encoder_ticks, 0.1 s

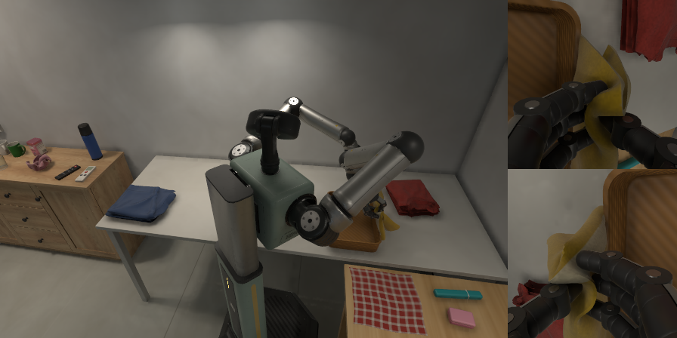R joints 130 12 -127 125 -69 0 55, 494 -151 172, 38 -28 -88, -66 59 -47, 4, tips 0 -17 144, 23 -3 143, 0 5 147, -23 -4 145. L joints 112 18 -114 100 -48 -1 -47, 602 -37 175, 35 -32 -88, 66 -58 48, 6, tips 0 14 144, 23 3 144, 0 -9 146, -23 -1 146. Torso joints 680. Base. Camera -392 -706 1108, 39 72 -58, 85 -52 -7
3527,2184,598,3473,1266,2050,2673,4,0,-17,144,23,-3,143,0,5,147,-23,-4,145,3324,2252,754,3188,1502,2036,1508,6,0,14,144,23,3,144,0,-9,146,-23,-1,146,680,0,0,2048

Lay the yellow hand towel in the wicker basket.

3512,2162,609,3486,1262,2043,2716,0,0,4,134,23,-7,140,0,-9,141,-23,-11,140,3319,2275,748,3223,1502,2021,1511,0,0,-7,134,23,10,141,0,4,141,-23,8,141,680,0,0,2048
